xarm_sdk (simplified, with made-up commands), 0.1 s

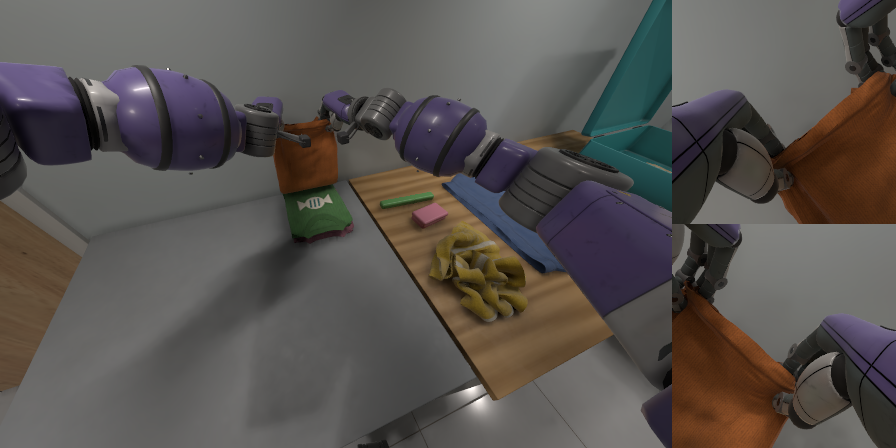R 773 -114 1018, 58 16 -80, 73 34 60, 0, tips 14 44 122, 23 59 126, 5 59 126, -13 51 122. L 758 19 1023, 60 2 -80, -79 11 -60, 0, tips 12 -44 122, 18 -57 126, 3 -57 126, -13 -50 122. Base. Head -11 47. Camera 174 -16 1283, 67 -14 -73, -20 -98 0
right.set_servo_cartesian([773.2, -113.9, 1018.1, 143.1, 4.7, 111.4])
right.set_gripper_position(4)
right.move_thumb(14.1, 43.6, 121.9)
right.move_index(23.3, 58.9, 125.7)
right.move_middle(4.7, 59.3, 126.3)
right.move_ring(-12.8, 51.4, 121.5)
left.set_servo_cartesian([757.6, 19.1, 1022.5, -143.0, 4.6, -94.3])
left.set_gripper_position(0)
left.move_thumb(11.6, -44.2, 122.1)
left.move_index(17.5, -57.3, 125.8)
left.move_middle(2.6, -56.7, 126.0)
left.move_ring(-12.6, -49.8, 121.9)
base.move(0.0, 0.0, 0.0)
head.move(-11.4, 47.0)

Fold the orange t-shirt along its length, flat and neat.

right.set_servo_cartesian([779.4, -112.4, 1012.6, 143.1, 4.8, 110.9])
right.set_gripper_position(0)
right.move_thumb(18.7, 67.8, 109.4)
right.move_index(20.1, 39.3, 117.1)
right.move_middle(4.5, 48.0, 120.9)
right.move_ring(-12.8, 51.3, 121.5)
left.set_servo_cartesian([764.7, 21.5, 1018.0, -143.0, 4.6, -94.7])
left.move_thumb(19.5, -69.3, 109.1)
left.move_index(19.7, -36.6, 117.2)
left.move_middle(5.0, -45.8, 121.0)
left.move_ring(-12.6, -49.7, 121.9)
base.move(0.1, 0.2, 0.0)
head.move(-11.3, 47.0)
